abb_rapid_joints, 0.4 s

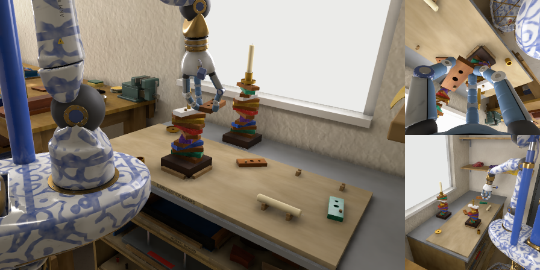R joints 16 -13 11 128 9 56 -137, 370 7 268, 16 8 -98, -60 80 -3, 25, tips 0 -43 149, 6 6 147, -8 5 147. Torso joints 577. Base. Camera -49 -721 499, 48 80 -36, 87 -49 5
MoveAbsJ [15.7,-12.6,11.0,128.1,9.4,55.9,-136.6], vmax, fine, tool0;
g_MoveTo 24.7;
Set_thumb [0.0,-43.2,148.8];
Set_index [6.4,5.6,147.2];
Set_middle [-8.2,4.6,146.8];
Set_torso [576.6];
Set_base [0.0,0.0,0.0];

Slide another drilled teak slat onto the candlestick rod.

MoveAbsJ [10.0,-16.6,17.3,115.9,10.4,70.8,-128.8], vmax, fine, tool0;
g_MoveTo 10.0;
Set_thumb [0.0,-23.3,144.6];
Set_index [1.5,-8.2,141.2];
Set_middle [-3.2,-8.1,140.8];
Set_base [0.1,0.0,0.0];
